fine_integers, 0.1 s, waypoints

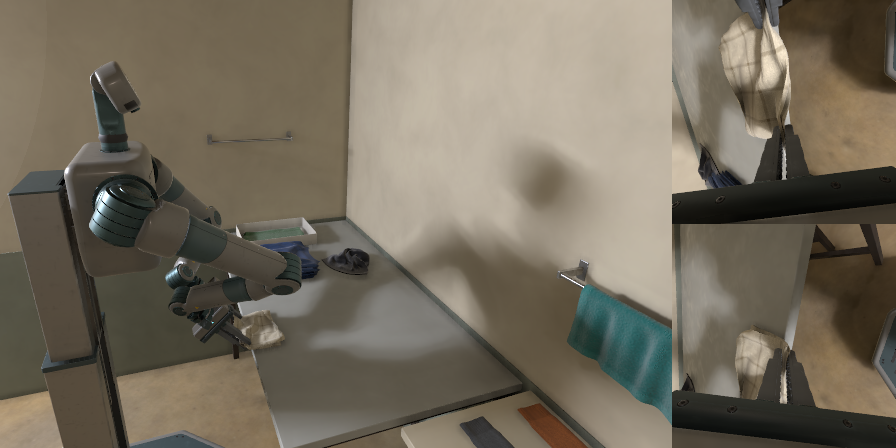R 343 6 19, 67 1 -74, -74 -1 -67, 8. L 342 168 19, 67 1 -74, -74 -1 -67, 6. Base. Camera 171 -1212 900, 34 87 -36, 93 -36 2
34251,591,1860,-18035,17807,-6810,813,34168,16810,1850,-17987,17834,-6873,591,0,0,0

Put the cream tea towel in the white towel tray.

34498,566,2128,-17990,17888,-6832,445,34376,16813,2109,-17995,17839,-6827,719,-2,-1,1
